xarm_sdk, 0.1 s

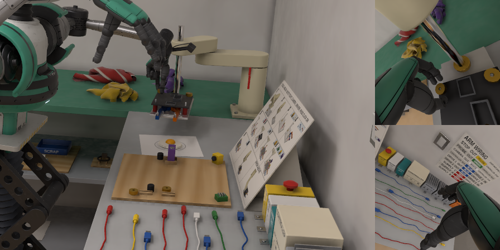R 393 -472 456, 0 0 -100, 100 0 0, 96, tips 15 -12 123, 21 106 124, 4 106 125, -13 107 122, -28 104 102. L 367 556 136, 2 0 -100, 23 -97 1, 33, tips 15 -23 124, 24 -70 125, 6 -70 125, -10 -41 63, -22 -39 58. Base. Camera 566 -1638 713, -4 95 -31, 99 7 8
right.set_servo_cartesian([393.2, -472.0, 455.9, 179.8, 0.0, 90.0])
right.set_gripper_position(850)
right.move_thumb(15.0, -12.0, 123.1)
right.move_index(21.1, 105.7, 124.2)
right.move_middle(4.0, 106.2, 125.3)
right.move_ring(-12.5, 106.7, 121.6)
right.move_little(-28.2, 104.4, 102.2)
left.set_servo_cartesian([367.2, 555.8, 136.2, 179.7, -0.8, 13.4])
left.set_gripper_position(288)
left.move_thumb(14.9, -22.7, 124.3)
left.move_index(23.8, -70.2, 125.2)
left.move_middle(6.1, -70.3, 124.9)
left.move_ring(-9.9, -40.6, 63.4)
left.move_little(-21.7, -39.3, 58.3)
base.move(0.0, 0.0, 0.0)

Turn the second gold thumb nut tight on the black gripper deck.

right.set_servo_cartesian([393.3, -472.1, 455.7, 179.8, 0.0, 90.0])
right.move_thumb(14.9, -11.9, 123.1)
right.move_index(21.1, 105.6, 124.3)
right.move_middle(3.9, 106.2, 125.3)
right.move_ring(-12.6, 106.7, 121.6)
right.move_little(-28.2, 104.3, 102.2)
left.set_servo_cartesian([366.4, 556.6, 135.9, 180.0, -0.2, 39.9])
left.set_gripper_position(263)
left.move_thumb(14.9, -25.7, 124.3)
left.move_index(23.8, -68.2, 125.2)
left.move_middle(6.0, -68.3, 124.9)
left.move_ring(-9.9, -40.6, 66.4)
left.move_little(-21.4, -39.3, 58.3)
base.move(0.0, 0.1, 0.0)
